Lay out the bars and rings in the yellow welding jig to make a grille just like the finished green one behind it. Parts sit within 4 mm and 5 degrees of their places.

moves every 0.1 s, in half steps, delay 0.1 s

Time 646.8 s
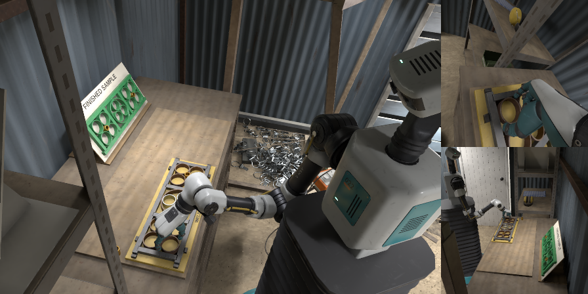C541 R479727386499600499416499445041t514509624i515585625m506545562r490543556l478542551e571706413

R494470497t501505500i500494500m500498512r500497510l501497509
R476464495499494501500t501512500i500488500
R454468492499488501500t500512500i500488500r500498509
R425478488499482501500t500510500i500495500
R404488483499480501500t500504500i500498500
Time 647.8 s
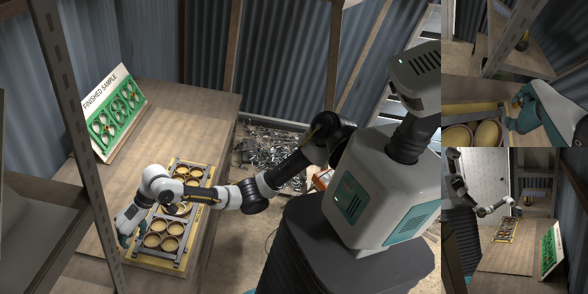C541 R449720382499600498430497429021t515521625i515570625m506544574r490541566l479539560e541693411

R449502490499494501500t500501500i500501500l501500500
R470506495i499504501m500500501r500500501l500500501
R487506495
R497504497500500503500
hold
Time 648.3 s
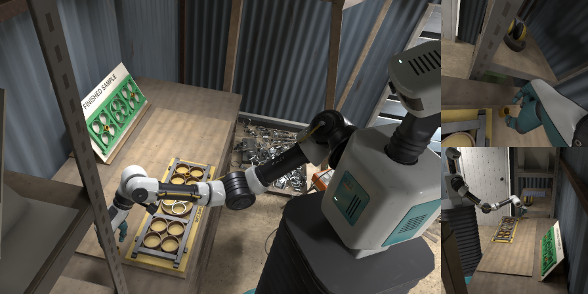C541 R437722380499600497434497425017t515524624i515569625m506543574r490540566l479539560e530684408

hold
hold
hold
R504500499
R504506499
R504516499501500501500
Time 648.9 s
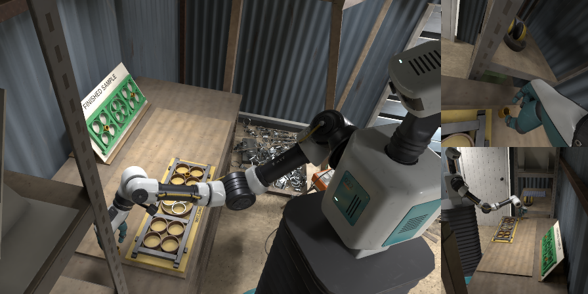C541 R437722380498600497434496425018t515524624i515570626m506543574r490540566l479539560e531685408

R503526500
R503526500
R503518500
R503508497t500512500i501488500
R503504497t500505499i500495499r500500499l500500499
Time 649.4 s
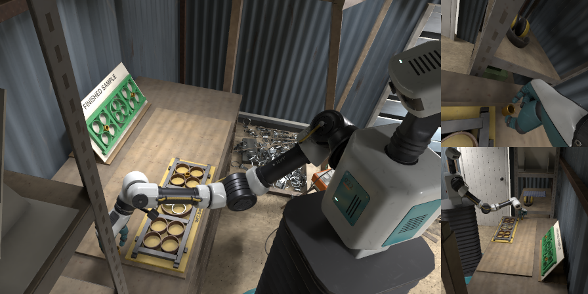C541 R437728380497600497434496425018t515524624i515570626m506543574r490540566l479539560e531685407

Rt500504500i500495500r500500499
Rt500503499i500495499
Rt501510498i502488497m500500498r500500498l500500499
Rt501516495i503482494m500500497r500500497l501500497
R503496500t501518495i503482494m500500497
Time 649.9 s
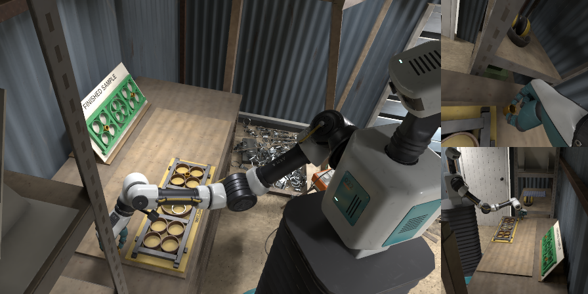C541 R437729380497600497434496425009t515529624i516562626m506544573r490540565l478539559e531685407

R503494500m500500497r500500497
R507484502500498500500m500500497r500500497l501501498
R514470503500492500500t502517495m500500497l501501498
R531452512500482500500t502515496i502485495m500500497r500500497l500500498
R549444520500472500500t501509498i501490497m500500497l500500498
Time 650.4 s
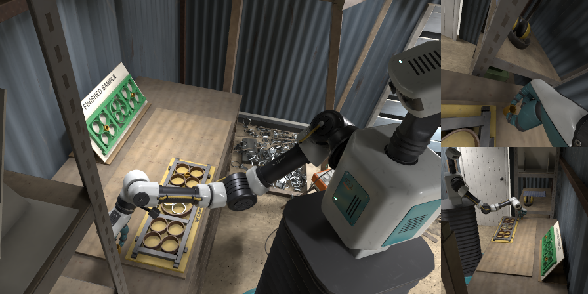C541 R438726381497600497436496423008t515530624i516562626m507544569r490540560l479540555e532686408

R573450530500466500500t501508498i501491497m500500497r500501497l500500498
R588464535501464499500t501511497i501489497m500500497l500501498
R596482538500464497500t501513496i502488496m500500497
R596490538499462499500t501515496i502486496m500501498r499501499l500501499
R588496535499464499500t502516495i503484494m500501498l500501499
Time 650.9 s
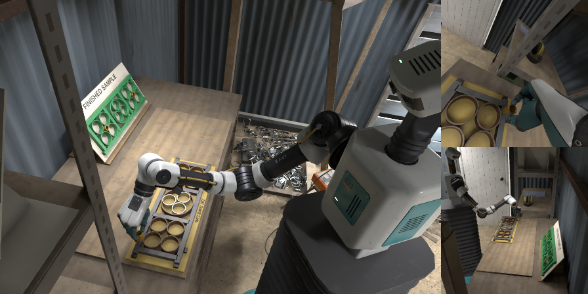C541 R457717389498600497460496408008t515529624i515562626m507544564r490541557l479541552e539691422

R575498531500470497500t501517495i503482494r499501499
R560502523500478497500r500501499
R545506515500486497500r500502499
R527506508t501515496i502486495
R514506503t501510498i501491497
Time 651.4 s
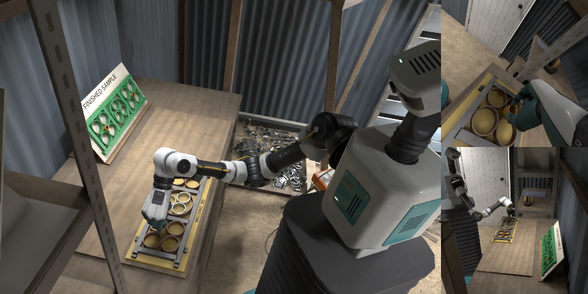C541 R472718395499600497479497402009t515529624i516561626m507545563r490543556l478542551e548693437

Rt501508498i501492498
hold
R501498499m500500501
Rr500500501
hold
R501498499
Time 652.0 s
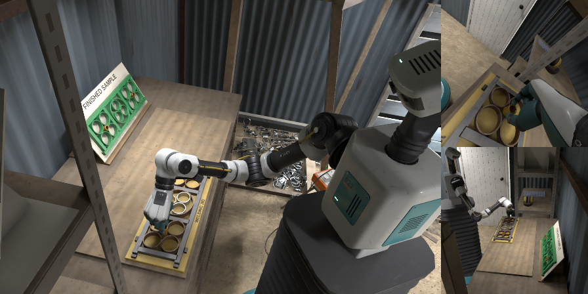C541 R473719396500600497480497402009t515529624i515562626m507545563r490543556l478542551e549693438

R503500497499498501500
R503502497
R503504497
R501504499
R500504497
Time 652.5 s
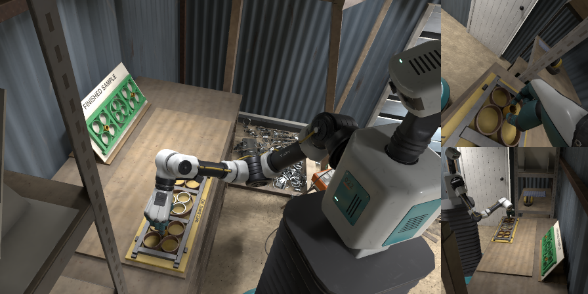C541 R473720395499600496480496402009t515529624i515562626m507545563r490543557l478542551e550693438

R500506497
R503510497
R504512499
R503512500
R501508499
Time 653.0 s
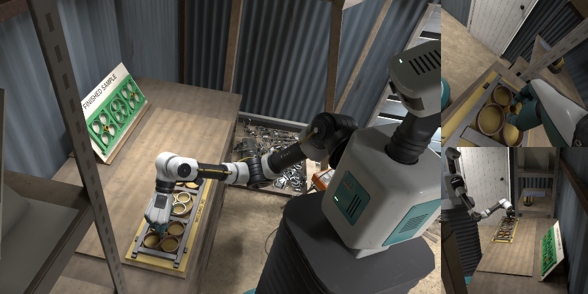C541 R473723395500600496480496402009t515529624i515562626m507545563r490543557l478542551e550694438

hold
R501500499
hold
hold
R501500499t500504499i501495499
Rt500499500i500499500
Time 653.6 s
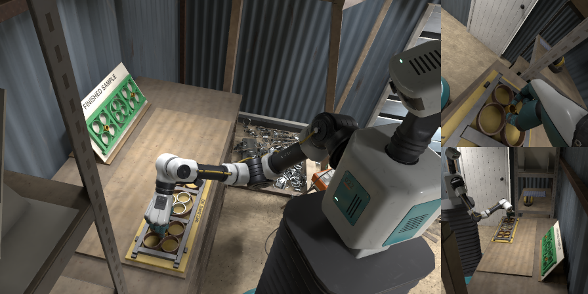C541 R473725395499600496480496402009t515529624i515562626m507545563r490543557l478542551e551694437

Rt500498500i500502500
R501502499t500495500i500504499
hold
hold
Rt500495501
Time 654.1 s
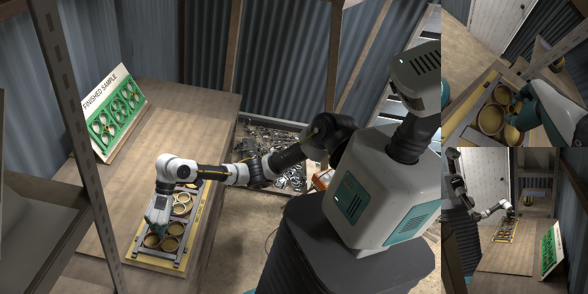C541 R473725395499600496480496402012t516528624i516566625m507545563r490543557l478542551e551694437

R503498500t500495501
R504488499t500494501
R509472497t500494501
R521448494t499500500i500501500m500499503r500500502l500499501
R540430490t500498500i500506500m500499506l500499504
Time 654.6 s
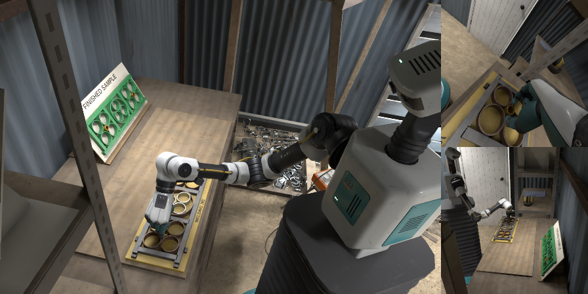C541 R474722395499600496480496402019t515522625i515567625m507545564r490543557l478542551e551694438

R561422486r500497504l500499503
R577420485i500504500m499500506r500499503l501499505
R578418484m499500505r500497504l500500503
R568420485r500498504l500500503
R548428487m500500502l500500502
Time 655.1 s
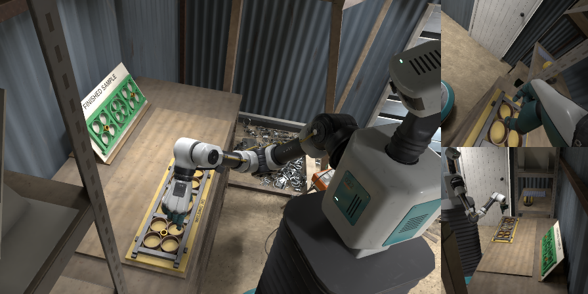C541 R489703392499600496480496402022t515521625i515573625m506544572r490541562l478540557e555691449

R533440491m500500501r500500502
R519458493r500501502
R509474495m500500501l501500501
R502490496
R500498497t500501500l500499501
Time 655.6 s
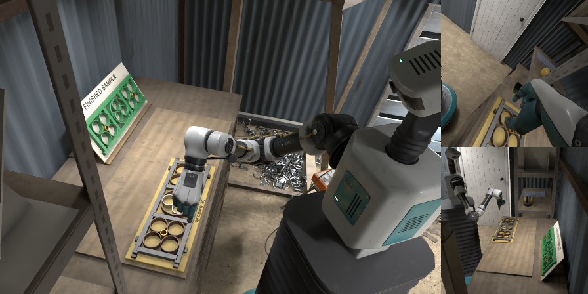C541 R495692391499600496480496402022t515521625i516573625m506543574r490540566l479540559e553686456

R500502497l500499501
hold
hold
hold
hold
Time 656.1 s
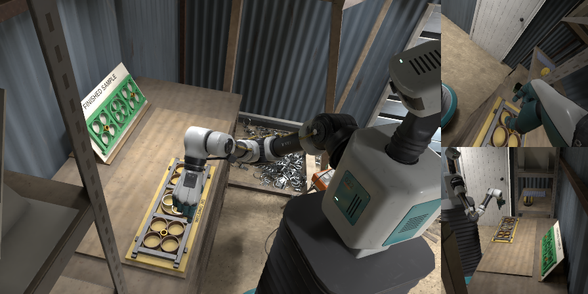C541 R495693391499600496480496402021t516522625i516573625m506543574r490540566l478539560e553686456

hold
hold
hold
hold
hold
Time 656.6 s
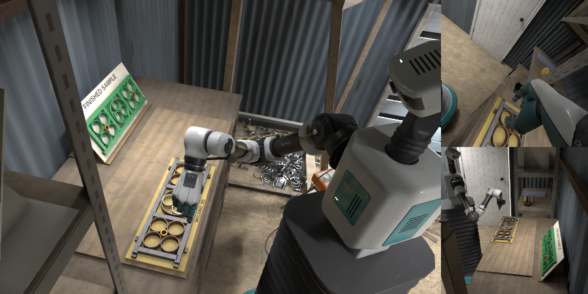C541 R495693391499600496480496402021t516522625i516573625m506543574r490540566l478539560e553686456

done
